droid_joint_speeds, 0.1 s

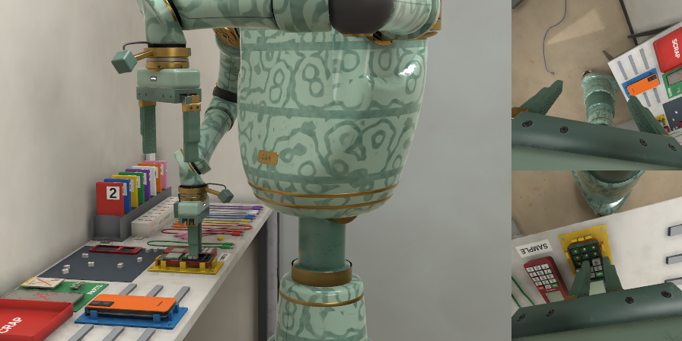R joints -43 46 -14 123 44 -79 -75, 106 -320 49, -1 1 -100, 74 67 0, 21. L joints 90 34 -89 102 124 -109 103, 441 134 360, 0 0 -100, 0 -100 0, 110. Torso joints 498. Base. Camera 1001 1070 503, -60 -78 -16, -79 61 0

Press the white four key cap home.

[0.00, -0.06, -0.02, 0.03, -0.14, -0.10, 0.09, 0.80, 0.00, -0.01, 0.00, 0.00, 0.00, 0.00, 0.01, 0.00, 0.000, 0.000, 0.000, 0.00]
